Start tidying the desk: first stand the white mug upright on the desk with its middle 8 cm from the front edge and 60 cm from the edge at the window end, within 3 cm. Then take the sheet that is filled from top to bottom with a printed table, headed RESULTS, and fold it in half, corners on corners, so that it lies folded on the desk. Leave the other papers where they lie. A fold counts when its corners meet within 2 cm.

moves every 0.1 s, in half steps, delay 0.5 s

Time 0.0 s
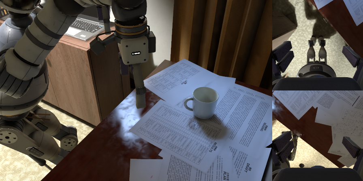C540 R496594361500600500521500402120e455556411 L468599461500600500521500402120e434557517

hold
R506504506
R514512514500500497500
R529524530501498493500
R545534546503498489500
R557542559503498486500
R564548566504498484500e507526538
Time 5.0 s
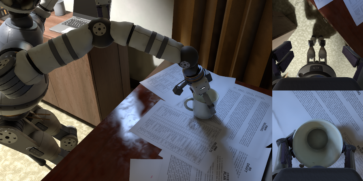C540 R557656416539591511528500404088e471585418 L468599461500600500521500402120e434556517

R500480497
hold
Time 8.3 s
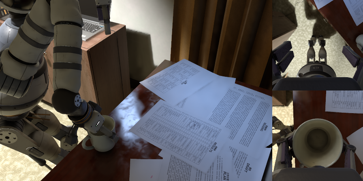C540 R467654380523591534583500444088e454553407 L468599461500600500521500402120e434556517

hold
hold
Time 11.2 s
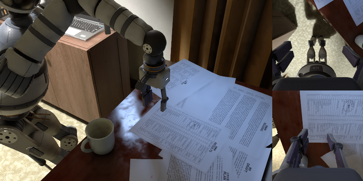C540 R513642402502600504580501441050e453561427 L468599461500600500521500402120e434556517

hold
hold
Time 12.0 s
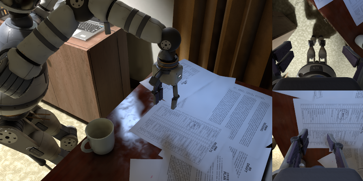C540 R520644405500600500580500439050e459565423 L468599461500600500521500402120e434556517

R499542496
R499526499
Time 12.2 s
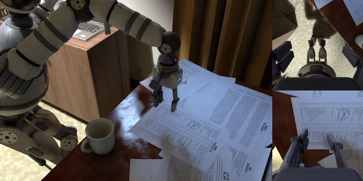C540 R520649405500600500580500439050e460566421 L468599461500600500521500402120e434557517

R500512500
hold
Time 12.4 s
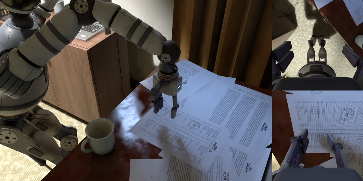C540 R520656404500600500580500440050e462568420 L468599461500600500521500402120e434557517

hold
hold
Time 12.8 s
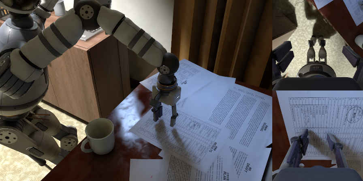C540 R520662403500600500580500440050e464571420 L468599461500600500521500402120e434557517

R500510500
R500510500
R501510501
R500510500
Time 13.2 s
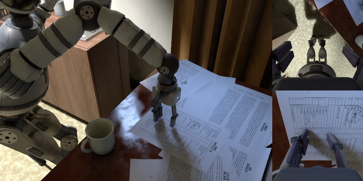C540 R520663403500600500580500440050e464571420 L468599461500600500521500402120e434557517

R500510500
R500500500
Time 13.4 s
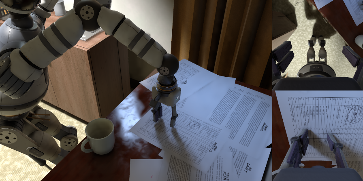C540 R520663403500600500580500440050e464571420 L468599461500600500521500402120e434557517

hold
hold
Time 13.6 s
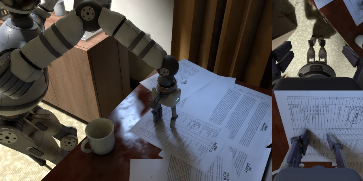C540 R520665403500600500580500440050e465572419 L468599461500600500521500402120e434557517

hold
hold
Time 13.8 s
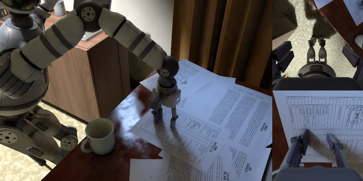C540 R520665403500600500580500440050e465572419 L468599461500600500521500402120e434557517

hold
R500502500
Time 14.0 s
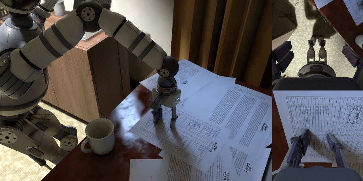C540 R520665403500600500580500440050e465572419 L468599461500600500521500402120e434557517

hold
R493504501
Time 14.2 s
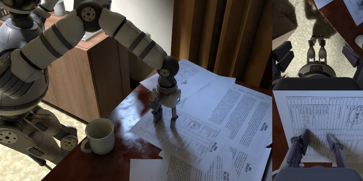C540 R520665403500600500580500440050e465572419 L468599461500600500521500402120e434557517

R487504504
R474504508e486482506
R466504511e484476501
R459504512e479472504
R456504512e479474507
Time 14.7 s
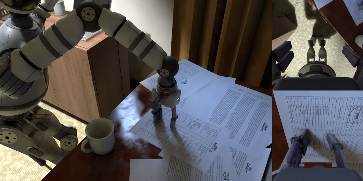C540 R520665403500600500580500440050e464572419 L468599461500600500521500402120e434557517

R456504512499500501500e479474504
R460504511e482474496
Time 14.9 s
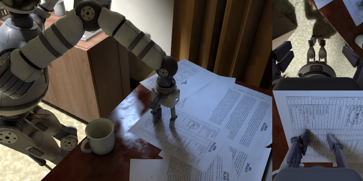C540 R518665404500600500580500440050e463570420 L468599461500600500521500402120e434557517

R467504510e486482497
R479502507e490490501
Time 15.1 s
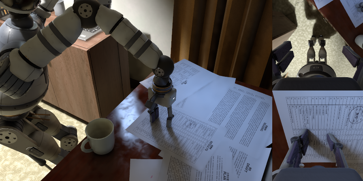C540 R515665405501600500580500440050e461567420 L468599461500600500521500402120e434557517

R489494503e491492503
R497484500e493492501
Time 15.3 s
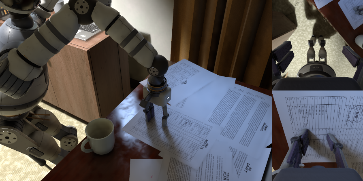C540 R512665406501600500580500440050e460566421 L468599461500600500521500402120e434557517

R511474492e496492496
R526470480e504498487
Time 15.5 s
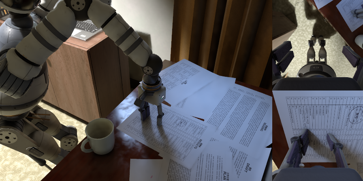C540 R508665407501600500580499440050e458563420 L468599461500600500521500402120e434557517

R544476468e520510478
R556482460e530518468
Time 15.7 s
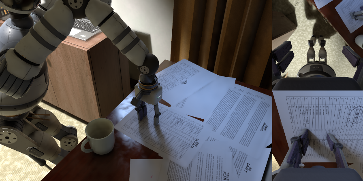C540 R505665408500600500580500440050e456561421 L468599461500600500521500402120e434557517

R550488465e529520472
R534496475e520516480
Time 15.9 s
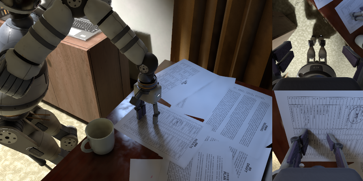C540 R505663408500600500580500440050e456560420 L468599461500600500521500402120e434557517

R517498486e510508490
hold
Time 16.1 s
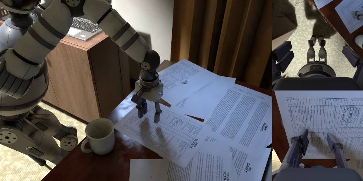C540 R508660405500600500580500440050e457561418 L468599461500600500521500402120e434557517

hold
hold
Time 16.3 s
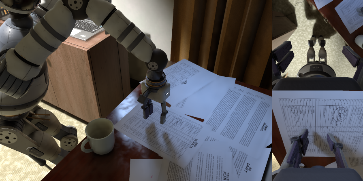C540 R514658401500600500580500440050e461563415 L468599461500600500521500402120e434557517

R501510501
R500520500
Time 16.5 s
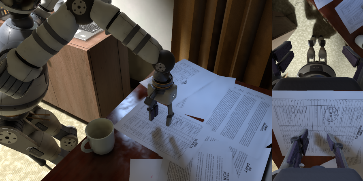C540 R517657399499600500580500440050e462564414 L468599461500600500521500402120e434557517

R500532500
R500534500
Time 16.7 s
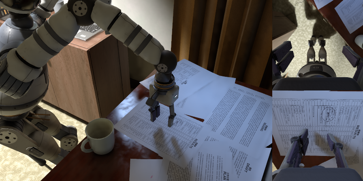C540 R517657399500600500580500440050e462564414 L468599461500600500521500402120e434557517

R500526500
R500514500
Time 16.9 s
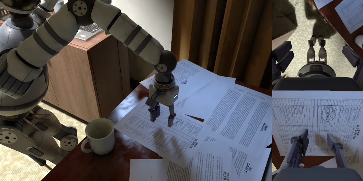C540 R517658399500600500580500440050e462564414 L468599461500600500521500402120e434557517

R500506500
hold
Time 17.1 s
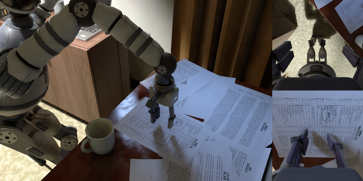C540 R517661399500600500580500440050e463566413 L468599461500600500521500402120e434557517

hold
hold
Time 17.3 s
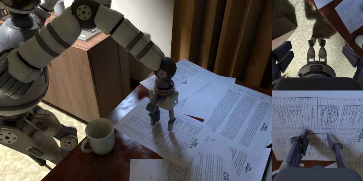C540 R517664399500600500580500440050e464568413 L468599461500600500521500402120e434557517

hold
R500504500500502500495
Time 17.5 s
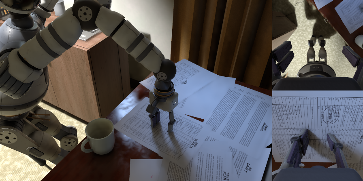C540 R517665399500600500580500440050e464568413 L468599461500600500521500402120e434557517

hold
R500504500500500500500
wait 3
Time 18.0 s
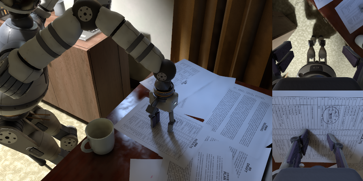C540 R517665399500600500580500440050e464568413 L468599461500600500521500402120e434557517

R501506499500500500496
hold
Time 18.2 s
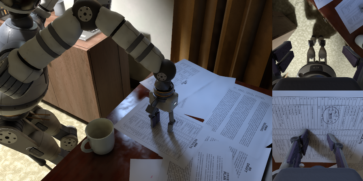C540 R517665399500600500580500439050e464568413 L468599461500600500521500402120e434557517

R499504499500500500496
hold
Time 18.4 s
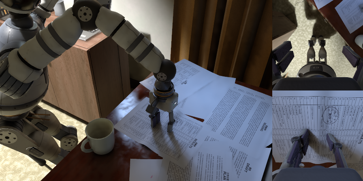C540 R517665399500600500580500440045e464568413 L468599461500600500521500402120e434557517

R500506500
hold
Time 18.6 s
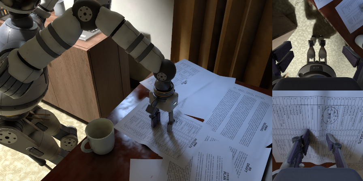C540 R517665399500600500580500440042e465568413 L468599461500600500521500402120e434557517

hold
hold
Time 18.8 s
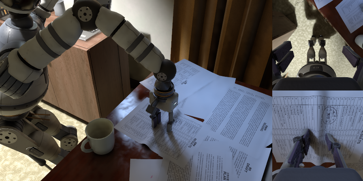C540 R517665399500600500580500440038e465568413 L468599461500600500521500402120e434557517

R500504500500500500495
hold
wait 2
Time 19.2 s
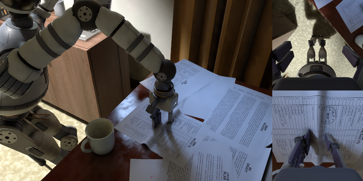C540 R517665399500600500580500440038e465568413 L468599461500600500521500402120e434557517

R500506500
hold
R500504500500500500495
hold
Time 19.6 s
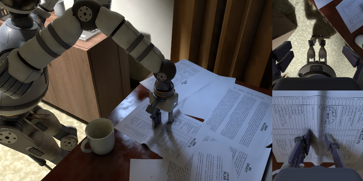C540 R517665399500600500580500440034e464568413 L468599461500600500521500402120e434557517

hold
R500506500
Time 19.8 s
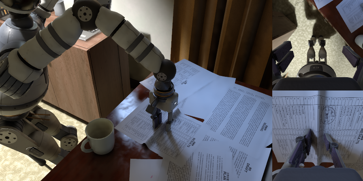C540 R517665399500600500580500440033e464568413 L468599461500600500521500402120e434557517

R500506500500500500494
R500504500
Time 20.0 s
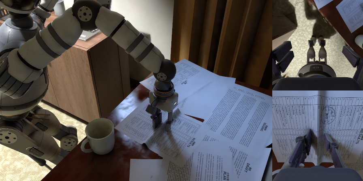C540 R517665399500600500580500440029e465568413 L468599461500600500521500402120e434557517

hold
hold
R500506500500500500496
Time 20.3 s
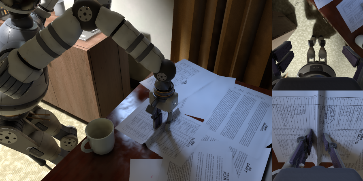C540 R517665399500600500580500440029e464568413 L468599461500600500521500402120e434557517

hold
R501504499
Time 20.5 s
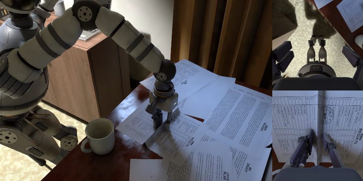C540 R517665399500600500580500440023e465568413 L468599461500600500521500402120e434557517

hold
R500504500500500500493
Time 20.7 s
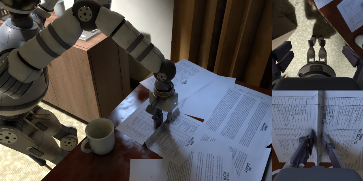C540 R517665399500600500580500440023e464568413 L468599461500600500521500402120e434557517

R500506500
hold
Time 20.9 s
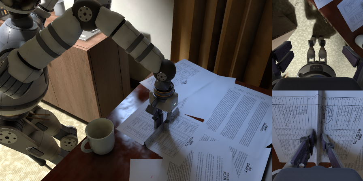C540 R517665399500600500580500439019e465568413 L468599461500600500521500402120e434557517

R500504500
hold
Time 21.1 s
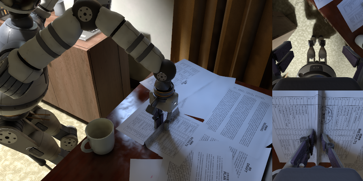C540 R517665399500600500580500439019e465568413 L468599461500600500521500402120e434557517

hold
hold
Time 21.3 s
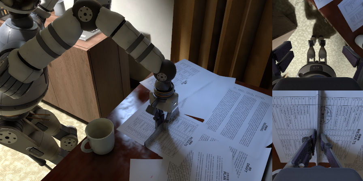C540 R517665399500600500580500439012e465568413 L468599461500600500521500402120e434557517

R500506500
hold
hold
R500504500
hold
hold
R500506500
hold
hold
R500504500
hold
hold
R500506500
hold
hold
R500504500
hold
hold
R500506500
hold
hold
R500504500
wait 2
R500506500
hold
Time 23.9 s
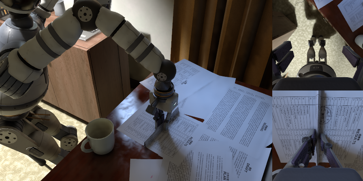C540 R517665399500600500580500439012e465568413 L468599461500600500521500402120e434557517

hold
R500504500
hold
hold
R500506500
hold
hold
R500504500
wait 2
R500506500
hold
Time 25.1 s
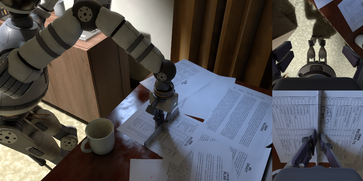C540 R517665399500600500580500439012e465568413 L468599461500600500521500402120e434557517

hold
R500504500
hold
hold
R500506500
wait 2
R500498500
R500496500500500500494
R500492500500500500494
R500488500500500500494
R500488500
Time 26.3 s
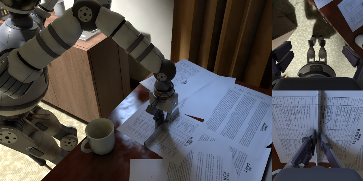C540 R517665399500600500580500439012e465568413 L468599461500600500521500402120e434557517

R500488500
R500484500500498500495
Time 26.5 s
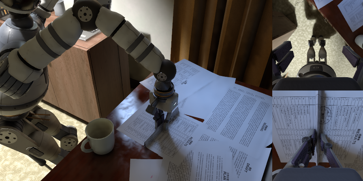C540 R517665399500600500580500439012e464568413 L468599461500600500521500402120e434557517

R501474499499498499500
R504458499499498499500
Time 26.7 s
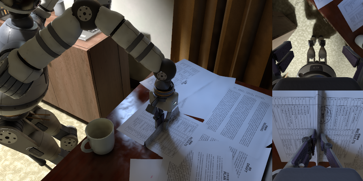C540 R517664399500600500580500439012e464567413 L468599461500600500521500402120e434557517

R504442499497498497500
R507432499496496496500
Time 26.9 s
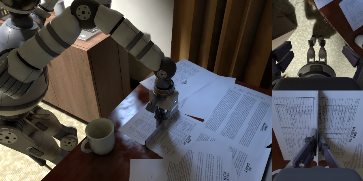C540 R517662399500600500580500439002e464566413 L468599461500600500521500402120e434557517

R510428499493494490500
R517432497490492484500
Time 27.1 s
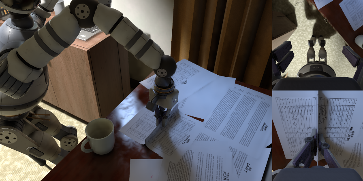C540 R517660398500600500580500440002e463565413 L468599461500600500521500402120e434557517

R521436496486492480500e464476527
R524444493483492477500e466482531
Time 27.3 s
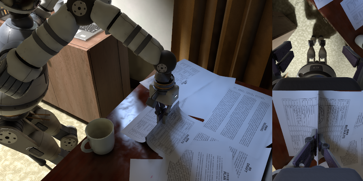C540 R518656398501600499580499441002e462564413 L468599461500600500521500402120e434557517

R523450495485492476500e467484529
R518462496487492481500
